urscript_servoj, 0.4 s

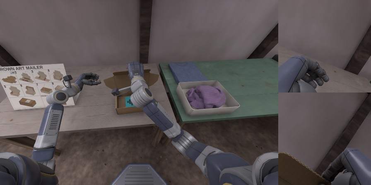R joints -5 35 -41 103 -32 -59 44, 579 46 286, 77 13 -62, 61 11 78, 0, tips 14 38 123, 18 50 125, 5 50 125, -13 50 123, -28 54 109. L joints 69 37 -59 94 66 -43 34, 598 266 204, 48 -76 -44, -87 -46 -16, 36, tips 15 -22 124, 21 -72 125, 4 -72 125, -12 -73 121, -28 -75 109. Torso joints 565. Base. Head 0 48. Camera 108 1 625, 67 0 -74, 0 -100 0
servoj([-0.0862, 0.6093, -0.7119, 1.7896, -0.5659, -1.0237, 0.7646]) # right
rq_move(255) # right
set_thumb([0.014, 0.038, 0.123]) # right
set_index([0.018, 0.050, 0.125]) # right
set_middle([0.005, 0.050, 0.125]) # right
set_ring([-0.013, 0.050, 0.123]) # right
set_little([-0.028, 0.054, 0.109]) # right
servoj([1.2025, 0.6419, -1.0254, 1.6413, 1.1595, -0.7425, 0.6013]) # left
rq_move(161) # left
set_thumb([0.015, -0.022, 0.124]) # left
set_index([0.021, -0.072, 0.125]) # left
set_middle([0.004, -0.072, 0.125]) # left
set_ring([-0.012, -0.073, 0.121]) # left
set_little([-0.028, -0.075, 0.109]) # left
set_torso([0.565])
set_base([0.000, 0.000, 0.0000])
set_head([0.0004, 0.8385])

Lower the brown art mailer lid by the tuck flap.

servoj([0.0150, 0.3540, -0.8203, 1.6736, -1.2837, -0.6775, 1.3437]) # right
set_thumb([0.018, 0.066, 0.111]) # right
set_index([0.020, 0.034, 0.118]) # right
set_middle([0.005, 0.044, 0.121]) # right
set_ring([-0.012, 0.044, 0.120]) # right
set_little([-0.027, 0.053, 0.108]) # right
servoj([1.1989, 0.6451, -1.0244, 1.6403, 1.1567, -0.7422, 0.6062]) # left
set_thumb([0.015, -0.021, 0.125]) # left
set_head([-0.0019, 0.8377])
